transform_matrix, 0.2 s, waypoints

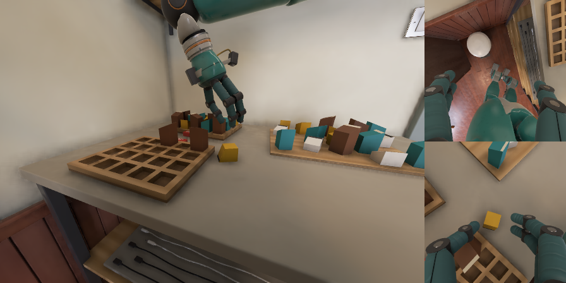R 479 -225 911, -14 -39 -91, -99 1 15, 51, tips 0 -35 145, 12 34 147, -12 33 147. L 300 220 1073, 1 0 -100, 38 -93 0, 126, tips 0 75 145, 12 -74 147, -12 -74 147. Base. Head -26 20. Camera 183 -41 976, 85 -41 -34, -44 -90 0
right matrix: 0.054 -0.988 -0.144 0.479 -0.923 0.006 -0.385 -0.225 0.381 0.154 -0.912 0.911; gripper: 0.051; thumb: 0.000 -0.035 0.145; index: 0.012 0.034 0.147; middle: -0.012 0.033 0.147
left matrix: 0.926 0.378 0.009 0.300 0.378 -0.926 0.003 0.220 0.009 0.001 -1.000 1.073; gripper: 0.126; thumb: 0.000 0.075 0.145; index: 0.012 -0.074 0.147; middle: -0.012 -0.074 0.147
base: 0.000 0.000 0.000
head: -0.451 0.348

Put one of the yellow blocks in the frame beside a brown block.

right matrix: -0.192 -0.966 -0.174 0.479 -0.846 0.253 -0.469 -0.223 0.497 0.057 -0.866 0.906; middle: -0.012 0.034 0.147
left matrix: 0.926 0.378 0.010 0.300 0.378 -0.926 0.002 0.220 0.010 0.002 -1.000 1.074
